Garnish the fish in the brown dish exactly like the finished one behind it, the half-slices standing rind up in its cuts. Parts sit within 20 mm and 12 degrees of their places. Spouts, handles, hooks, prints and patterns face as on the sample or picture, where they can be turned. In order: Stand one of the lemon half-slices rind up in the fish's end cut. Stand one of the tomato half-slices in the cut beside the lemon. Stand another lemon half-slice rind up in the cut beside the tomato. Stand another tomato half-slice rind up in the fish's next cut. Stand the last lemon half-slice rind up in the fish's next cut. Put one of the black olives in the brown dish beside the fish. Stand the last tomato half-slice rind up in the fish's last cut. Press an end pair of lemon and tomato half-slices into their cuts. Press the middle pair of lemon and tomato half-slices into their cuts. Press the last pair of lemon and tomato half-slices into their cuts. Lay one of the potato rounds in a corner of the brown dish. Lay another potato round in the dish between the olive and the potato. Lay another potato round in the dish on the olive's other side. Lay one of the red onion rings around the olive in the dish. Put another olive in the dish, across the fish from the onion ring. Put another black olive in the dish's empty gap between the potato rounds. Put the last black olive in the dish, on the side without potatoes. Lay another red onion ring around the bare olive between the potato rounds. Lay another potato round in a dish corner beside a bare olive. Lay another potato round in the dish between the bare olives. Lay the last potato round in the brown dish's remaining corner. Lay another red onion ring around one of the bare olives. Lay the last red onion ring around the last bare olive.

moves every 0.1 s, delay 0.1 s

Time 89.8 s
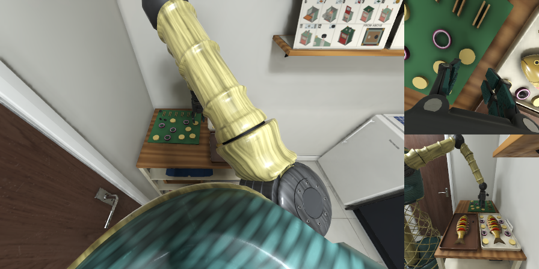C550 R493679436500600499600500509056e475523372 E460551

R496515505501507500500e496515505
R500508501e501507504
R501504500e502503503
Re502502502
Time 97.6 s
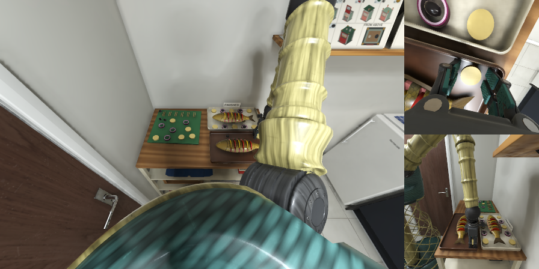C551 R603692408500600500600500500056e577518384 E460550

hold
R498491499
R496483499e487489498
R486475499
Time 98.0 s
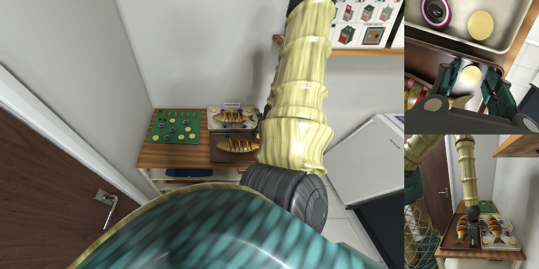C551 R602688407500600500600500500056e574515383 E460550

R472471498
R458473499
R449480498
R444487497
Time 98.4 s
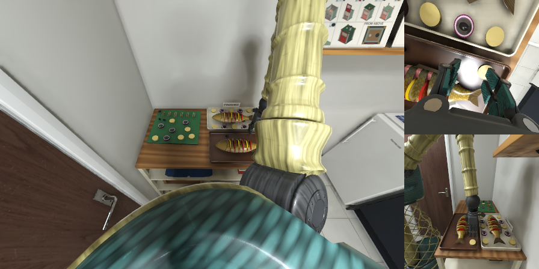C551 R585678406500600500600500500056e558504379 E460550

R443491498
R445495499
R446497500
R447500500
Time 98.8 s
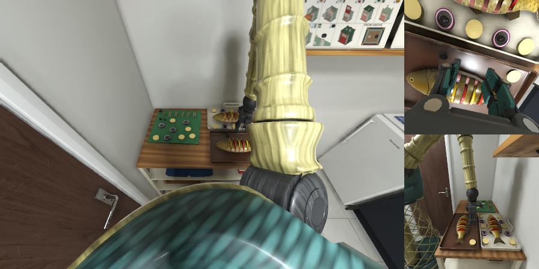C550 R564675407501600501600499500056e543501382 E460551

R447501501e455499498
R446500500
R443498499
R443498497
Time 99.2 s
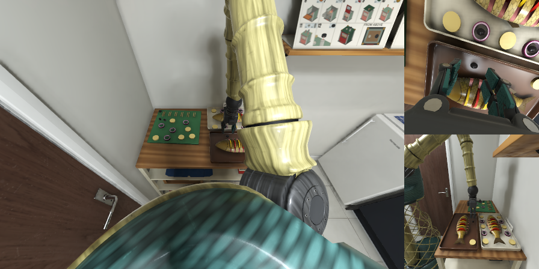C551 R539675407500600500600500500056e521501378 E460550

R444499498
R445501499
R445502500
R445503500e450507484
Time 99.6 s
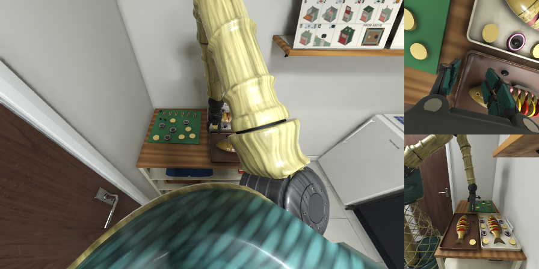C551 R516676406501600500600499500056e500503373 E460551

R445504499e450510483
R447507498e454513484
R450511498e460515486
R462515500e472516493
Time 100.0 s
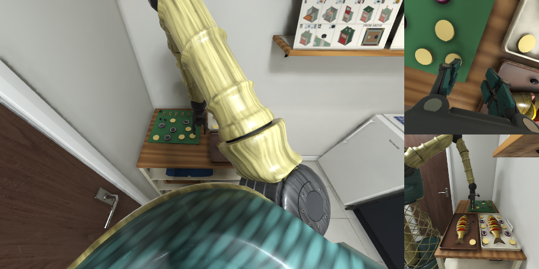C550 R493679406501600500600499500056e479508366 E460551

R475516500e484515499
R488512500e495511504
R496509499e501507505
R499504500e504503505
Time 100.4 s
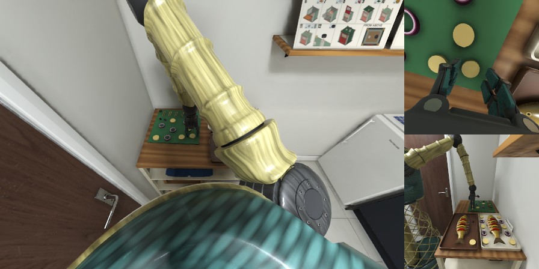C550 R486685406501600500600499500056e473514366 E460550

R500502500e503502503
Re503500502
hold
hold
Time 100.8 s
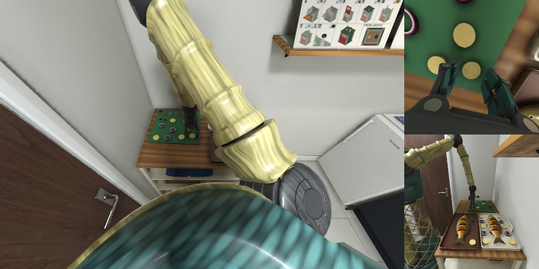C550 R486685406500600500600500500056e474514367 E460551

hold
R500500500
R501501501
hold
R501500501
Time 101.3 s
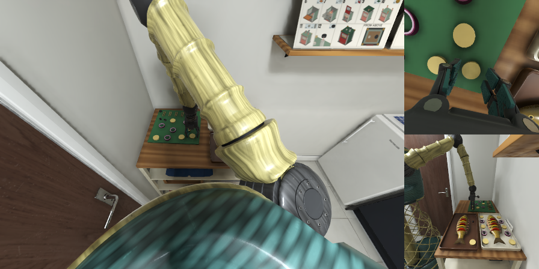C550 R486686406500600500600500500056e475514367 E460551

hold
hold
R499502499
R498505500
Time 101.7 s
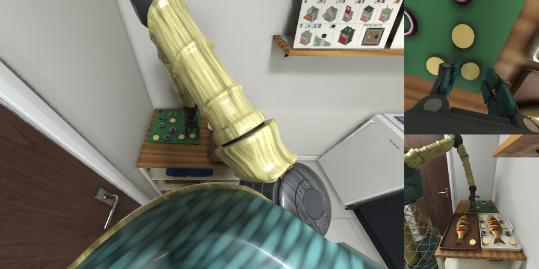C550 R486686407500600500600500500056e475515367 E460551

R498508501
R499509501
R500508500
R500505499
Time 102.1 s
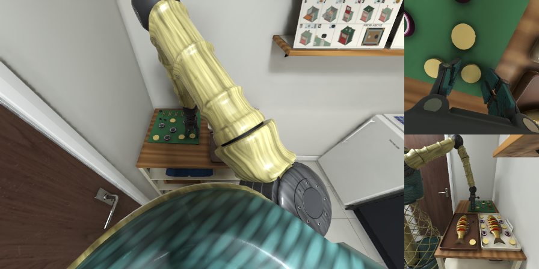C550 R486689407500600500600500500056e475518369 E460551

hold
hold
R499499500
hold
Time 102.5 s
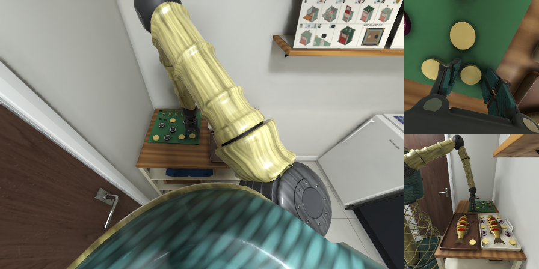C550 R486690407500600500600500500056e475518370 E460551

hold
hold
R500500499500500500483
hold
hold
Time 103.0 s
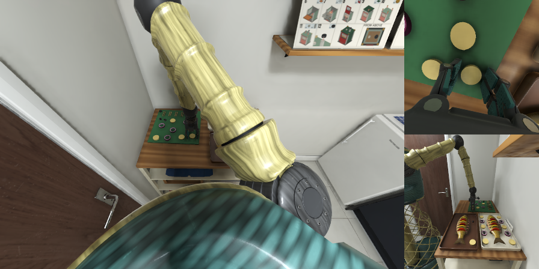C550 R486690407500600500600500500042e475518370 E460551

hold
hold
hold
R500492500
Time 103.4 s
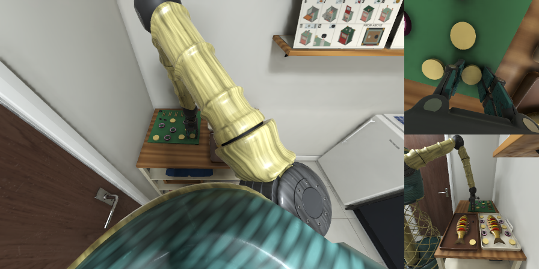C550 R486690407500600500600500500040e475518370 E460551

R502484500e497488491
R511474500e503480489
R523469499e513474492
R538474500e529475502
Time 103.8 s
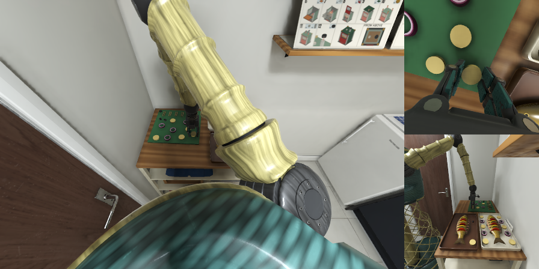C550 R489682407500600500600500500040e476513367 E460551

R550484501e540482512
R555493502e547489518
R556497502e549492519
R555499500e549495518
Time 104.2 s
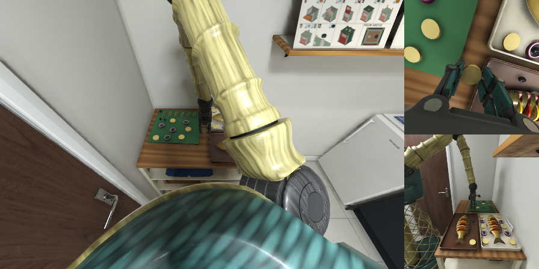C551 R513676407500600500600500500040e497503373 E460550

R555499500e550497516
R555500500e549498513
R555500500e548499511
R555501501e546500509
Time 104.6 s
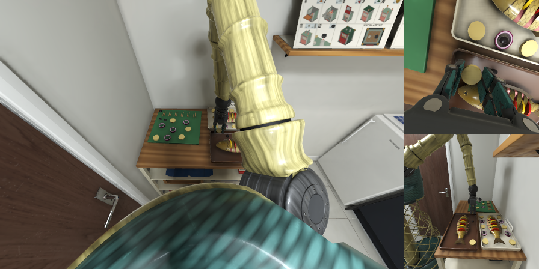C550 R537676408499600500600501500040e520502379 E460551

R555502501e545502508
R554505500
R550508500
R539512500
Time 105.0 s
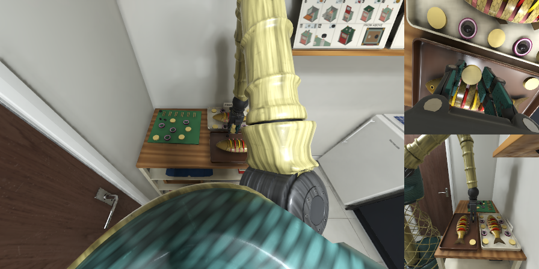C550 R560678408499600500600501500040e540504383 E460551

R526515501
R512513500
R503509499
R499504500
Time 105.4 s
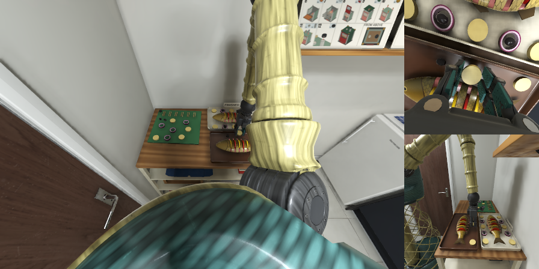C551 R567684408500600500600500500040e549509385 E460550

R499501499
hold
R500500500
hold
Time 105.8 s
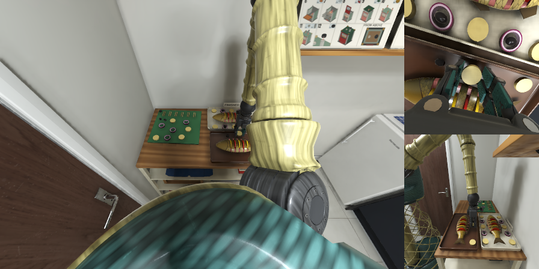C550 R567684409500600500600500500040e549510386 E460551

hold
R499499499
hold
R499499499
R499499499
R499499499
R499499499
hold
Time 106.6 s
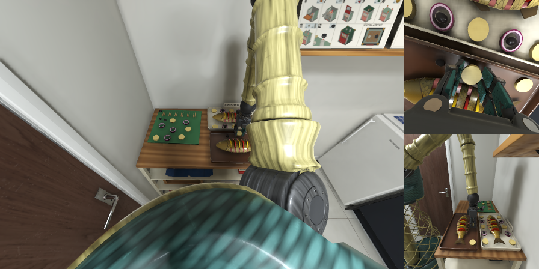C551 R567684408500600500600500500040e549509386 E460551

hold
R500504500
R500508500
R500512500
R500514500
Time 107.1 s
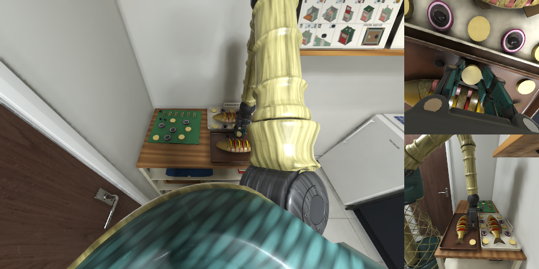C550 R567687409500600500600500500040e550512387 E460551

R500511499
R500507499
hold
R499500499
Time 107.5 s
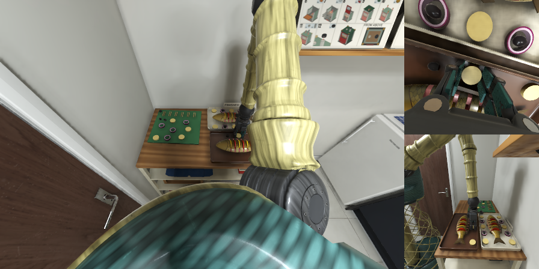C551 R567691409500600500600500500040e552515389 E460551

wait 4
R500499500
hold
hold
hold
R500500500500500500515
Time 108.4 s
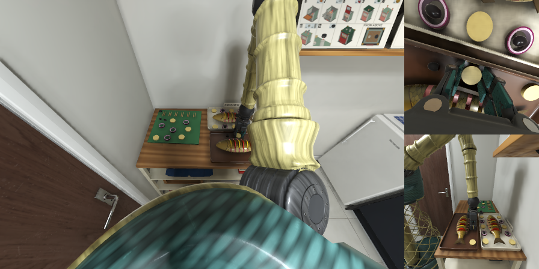C551 R567691409500600500600500500040e552515389 E460551

hold
hold
hold
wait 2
R499492499
